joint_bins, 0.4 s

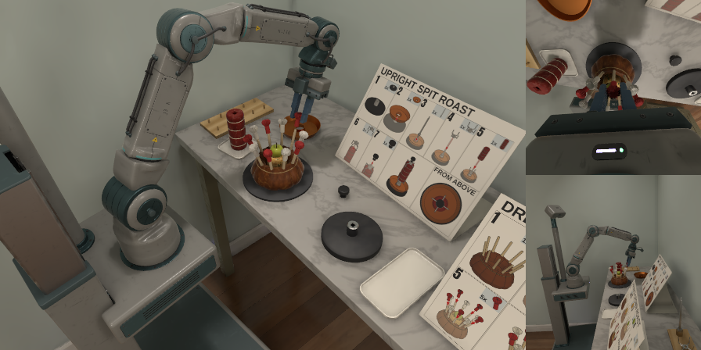R joints -4 30 -19 82 9 88 -23, 543 -72 179, -30 6 -95, 10 -99 -10, 24. Torso joints 454. Base. Camera -141 -687 786, 49 56 -67, 71 -70 -7

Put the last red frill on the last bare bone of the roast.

128 128 128 129 128 127 128 46 128 128 128 128
